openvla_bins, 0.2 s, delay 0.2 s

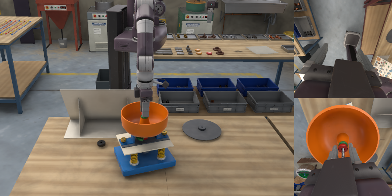R -10 60 1332, -1 89 45, -18 -44 88, 36. L 421 -528 2037, -2 89 45, -22 43 -87, 94. Base. Camera 914, 2 -89 -45

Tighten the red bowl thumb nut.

128 128 129 130 46 87 99 128 128 128 128 128 128 255 128 128 128
